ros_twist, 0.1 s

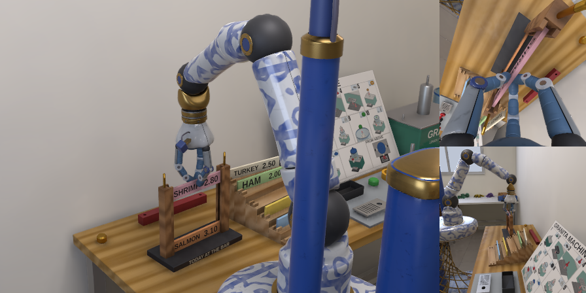R 496 -34 186, -6 1 -100, 99 10 -6, 3, tips 0 -12 146, 6 5 144, -6 5 143. Base. Camera -671 797 865, 73 -56 -38, -61 -79 1

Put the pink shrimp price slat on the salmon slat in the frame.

twist: {linear: {x: 0.000, y: 0.000, z: -0.098}, angular: {x: 0.00, y: 0.00, z: 0.00}}
gripper: {position: 0.000}
thumb: {thumb_x: 0.000, thumb_y: 0.000, thumb_z: 0.000}
index: {index_x: 0.000, index_y: 0.000, index_z: 0.000}
middle: {middle_x: 0.000, middle_y: 0.000, middle_z: 0.000}
cmd_vel: {linear: {x: 0.000, y: 0.000}, angular: {z: 0.00}}
